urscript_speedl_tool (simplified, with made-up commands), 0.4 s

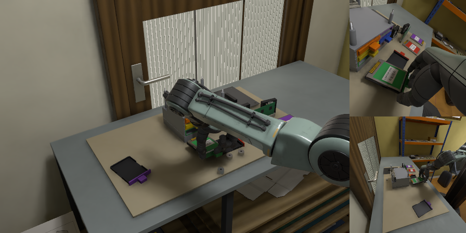R 84 595 764, -7 99 10, 86 1 50, 44, tips 19 13 148, 20 101 150, 7 51 136, -13 49 72. Base. Camera 654, -3 53 85, 100 6 0

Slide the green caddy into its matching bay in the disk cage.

speedl(in_tool([0.026, 0.042, -0.001, 0.00, 0.00, 0.00]), a=5)
rq_move(191)
set_thumb([0.000, 0.000, 0.000])
set_index([0.000, 0.000, 0.000])
set_middle([0.000, 0.000, 0.000])
set_ring([0.000, 0.000, 0.000])
set_base([0.000, 0.000, 0.000])
